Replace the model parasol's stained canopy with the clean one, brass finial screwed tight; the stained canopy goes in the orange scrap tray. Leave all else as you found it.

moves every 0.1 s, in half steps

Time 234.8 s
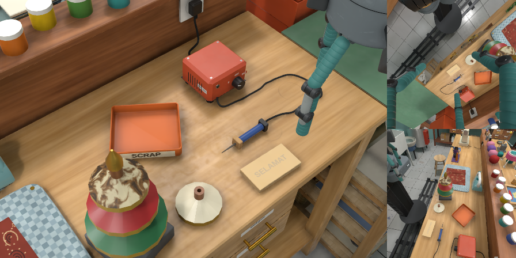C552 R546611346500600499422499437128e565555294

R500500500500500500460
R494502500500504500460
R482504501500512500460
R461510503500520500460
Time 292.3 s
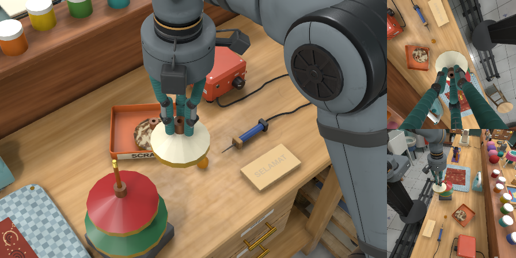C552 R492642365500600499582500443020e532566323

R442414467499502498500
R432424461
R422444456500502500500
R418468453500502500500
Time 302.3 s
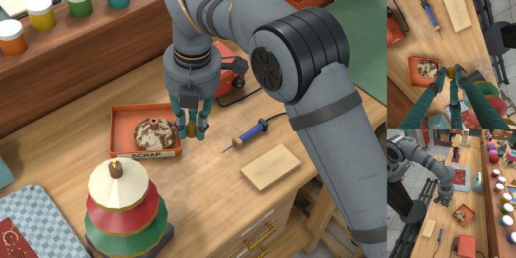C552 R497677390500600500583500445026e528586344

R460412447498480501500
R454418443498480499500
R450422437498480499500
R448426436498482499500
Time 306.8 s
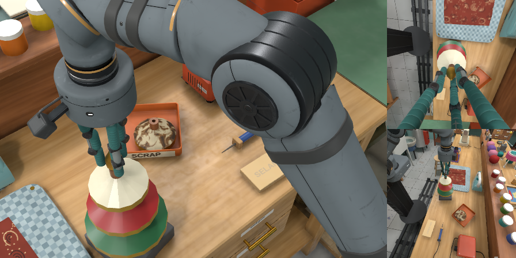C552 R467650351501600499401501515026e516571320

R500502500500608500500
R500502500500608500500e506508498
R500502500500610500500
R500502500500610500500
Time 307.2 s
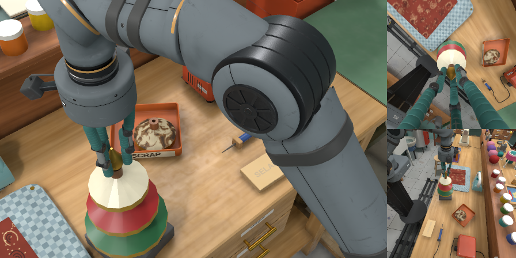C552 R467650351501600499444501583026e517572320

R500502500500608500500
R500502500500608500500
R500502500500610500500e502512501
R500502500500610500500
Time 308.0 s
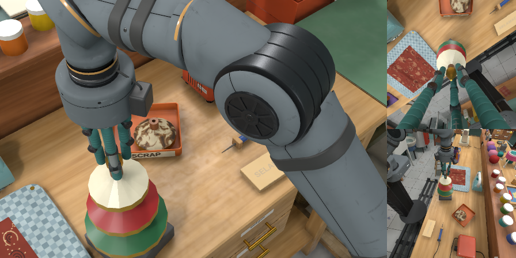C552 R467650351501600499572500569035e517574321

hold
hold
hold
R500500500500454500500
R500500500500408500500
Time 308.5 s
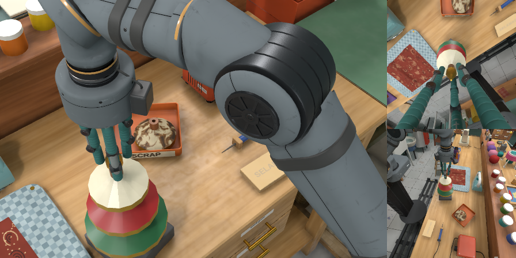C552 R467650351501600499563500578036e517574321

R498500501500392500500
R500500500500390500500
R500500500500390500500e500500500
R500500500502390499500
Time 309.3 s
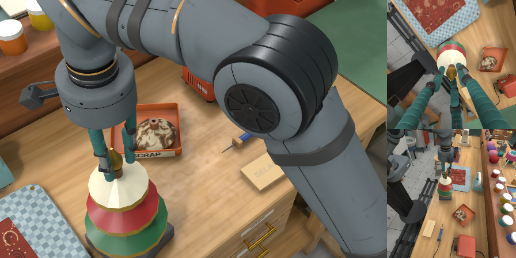C552 R467650351500600500417500556036e517571320

R500498500499390498500
R500500500499390498500e498502501
R499500498500390500500
R500500500500390500500
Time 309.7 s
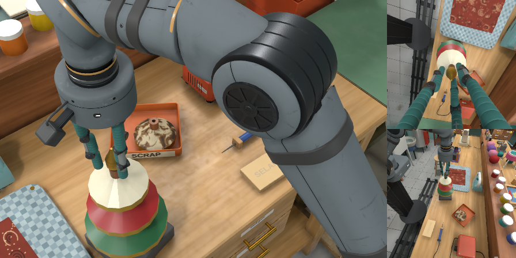C552 R467650351500600500403500477036e517571320

R500500500500390500500
R500502500499390498500
R500500500499392498500
R500498500500390500500
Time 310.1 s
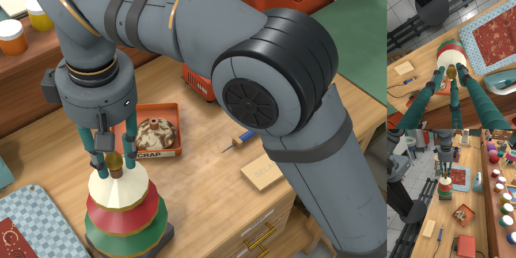C552 R467650351501600499451500413036e516570320

R500498500500390500500
R500500500500390500500e499504502
R500502500499390498500
R500500500499390498500
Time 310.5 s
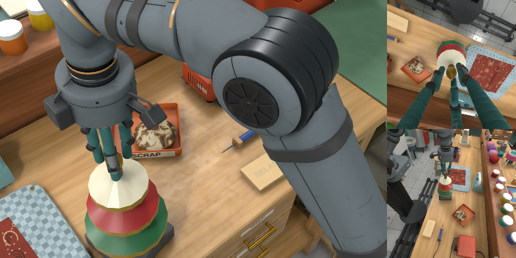C552 R467650351500600499531499405036e516570320

R500500500500390500500
R500500500500390500500
R502500499502390499500
R500500500500398500500
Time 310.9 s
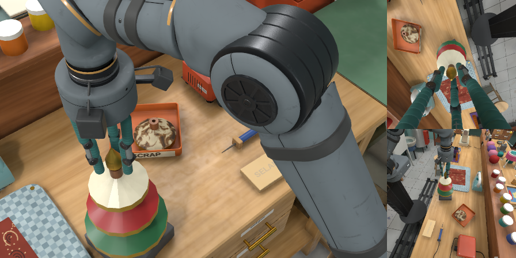C552 R467650351500600499591499458036e516569319

R498498501500436500500
hold
R500500500
R502500499500500500483
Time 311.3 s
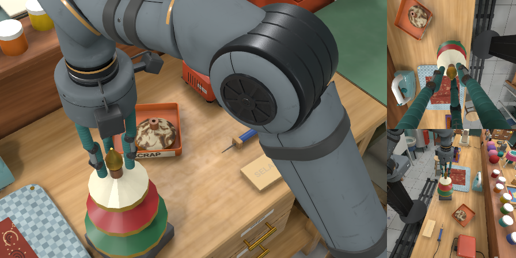C552 R467650351500600499599500486036e516568319

hold
hold
hold
hold
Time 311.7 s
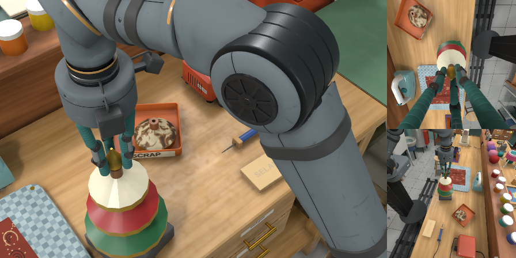C552 R467650351500600499599500486027e516568319

hold
hold
R500500500500500500490
hold
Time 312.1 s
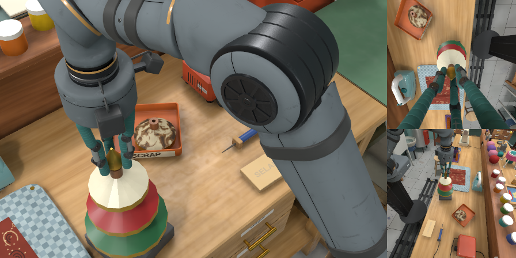C552 R467650351500600499599500486026e516568319

hold
hold
hold
R500502500500546500500e501506502
R500502500500592500500
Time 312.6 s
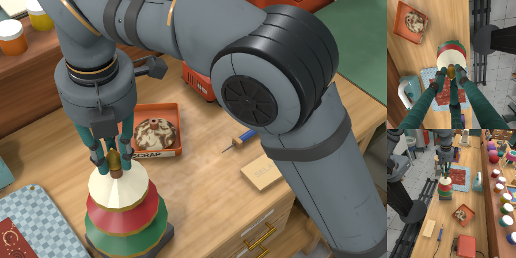C552 R467650351500600499593499464026e516569320

R500502500500610500500
R500502500500610500500
R500502500500610500500
R500502500500610500500e502508501
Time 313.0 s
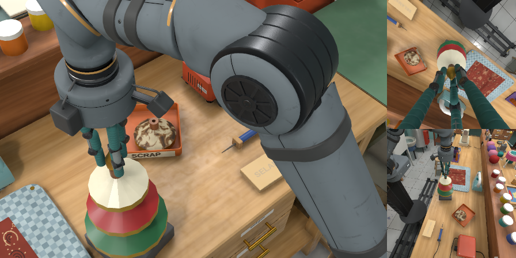C552 R467650351501600500536499407026e516569320

R500502500500610500500
R500502500500610500500
R500502500500610500500
R500502500500610500500
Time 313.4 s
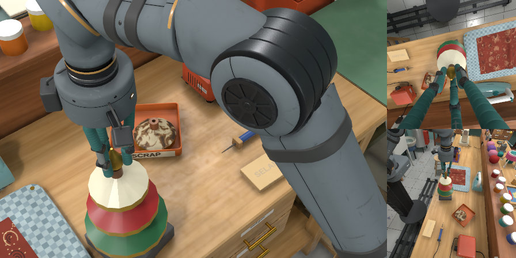C552 R467650351501600500456500410026e516570320

R500502500501610502500
R500502500501610502500e504508501
R500502500500610500500
R500502500501610502500
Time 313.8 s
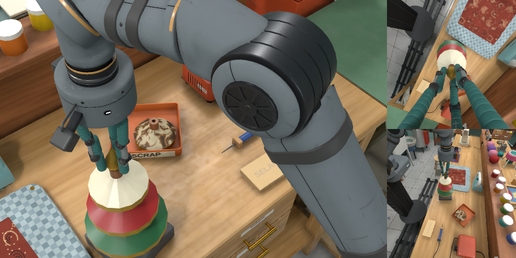C552 R467650351501600499404501472026e516571320

R500502500501610502500
R500502500500610500500
R500502500500610500500
R500502500501610502500
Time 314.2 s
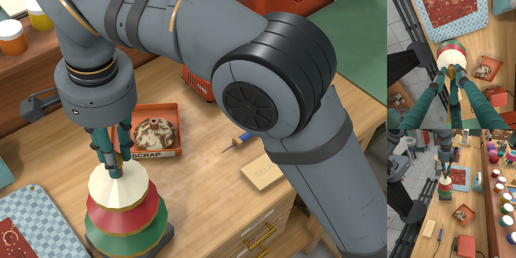C552 R467650351501600499414501551026e516571320

R500502500501610502500e504510501
R500502500500610500500
R500502500501610502500
R500502500501610502500
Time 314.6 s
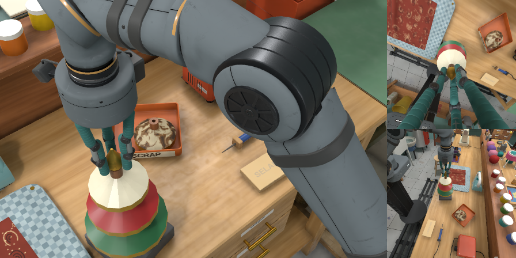C552 R467650351500600499480501598026e517572320

R500502500500610500500
R500502500500610500500
R500502500500608500500e501512502
R501502502500602500510
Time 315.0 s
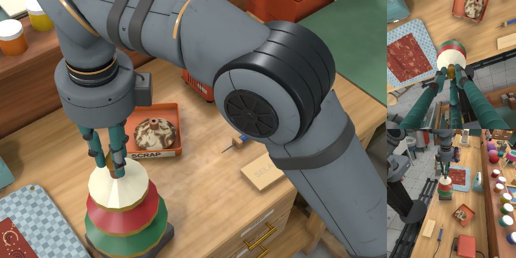C552 R467650351501600499557500582026e517574320

R501502502500564500500
R501502502500524500500
hold
R499498498
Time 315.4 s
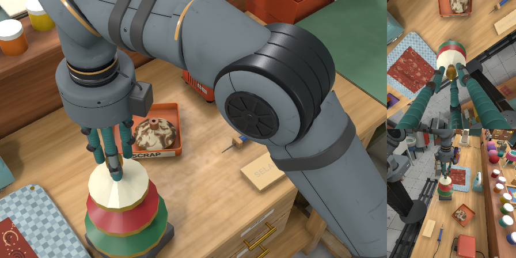C552 R467650351500600499572500569036e517575321

hold
hold
hold
R500500500500454500500
R500500500500408500500
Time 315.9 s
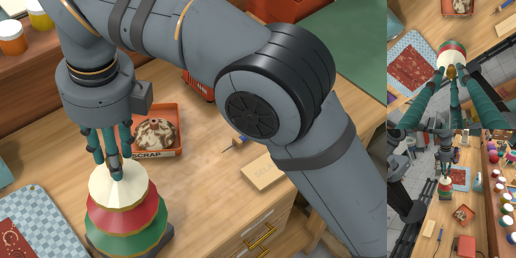C552 R467650351500600499563500578036e517574321

R500500500500390500500
R500500500500390500500
R500500500500390500500
R500500500502390499500e499500498
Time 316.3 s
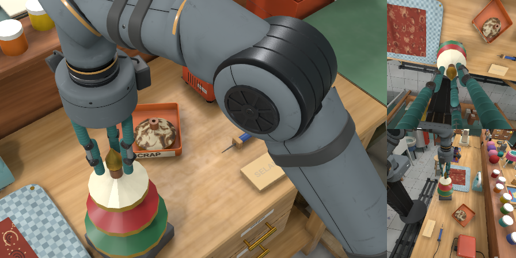C552 R467650351500600499485501599036e517572320

R500500500502390499500
R500500500500390500500
R500500500500390500500
R500502500499390498500
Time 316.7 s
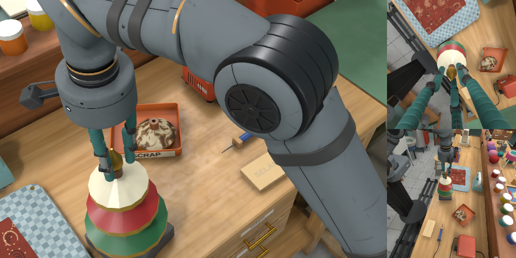C552 R467650351500600500417500556036e517571320

R500500500499390498500
R500500500500390500500
R500500500500390500500
R500500500500390500500e502502499
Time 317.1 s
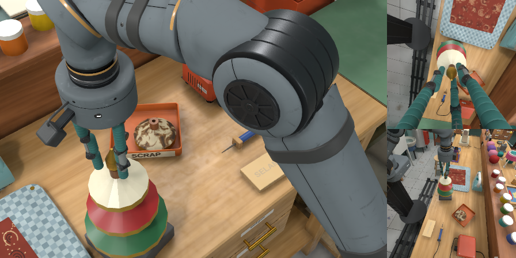C552 R467650351500600500403500477036e517570320

R500500500500390500500
R500500500499390498500
R500500500499390498500
R498500501500390500500
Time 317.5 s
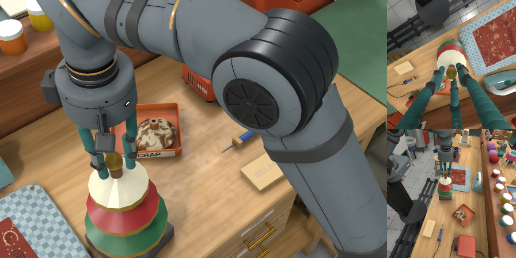C552 R467650351501600500451500413036e516570320

R500500500500390500500
R502500499500392500500
R500500500499390498500e500504500
R498500501499390498500
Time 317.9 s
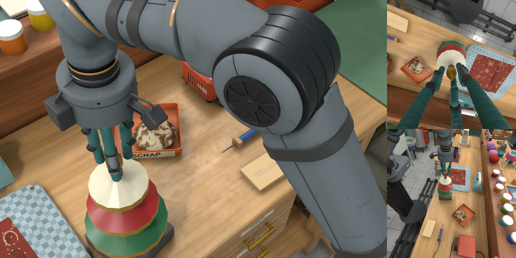C552 R467650351500600499531499405036e516569320

R500500500500390500500
R500500500500390500500
R500500500502390499500
R500500500502398499500
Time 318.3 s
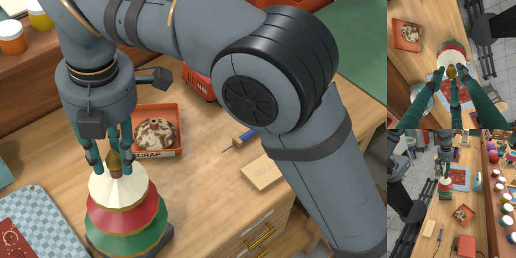C552 R467650351500600499591500459036e516569320

R500500500500436500500
hold
hold
R500500500500500500483
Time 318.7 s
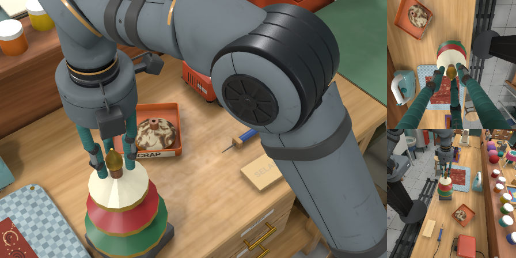C552 R467650351500600499599500486036e516568320

hold
hold
hold
hold
